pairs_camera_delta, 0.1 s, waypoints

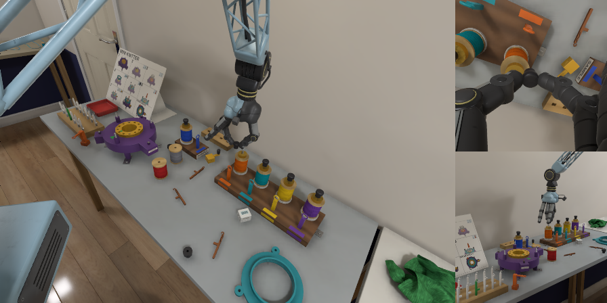R 33 -37 800, -14 76 64, -92 -34 20, 17, tips 0 -22 176, 30 102 174, 0 18 178, -30 99 175. Base. Camera 645, 8 -77 -63

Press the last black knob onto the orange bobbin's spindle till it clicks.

position x=+26 y=-1 z=+6 rotation rx=+0.3 ry=+0.1 rz=+0.2 grip=-15 thumb thumb_x=+0 thumb_y=+8 thumb_z=-3 index index_x=+0 index_y=+7 index_z=-5 middle middle_x=+0 middle_y=-12 middle_z=-5 ring ring_x=+0 ring_y=+0 ring_z=+0 | base forward=+0 left=+0 turn_left=+0.0
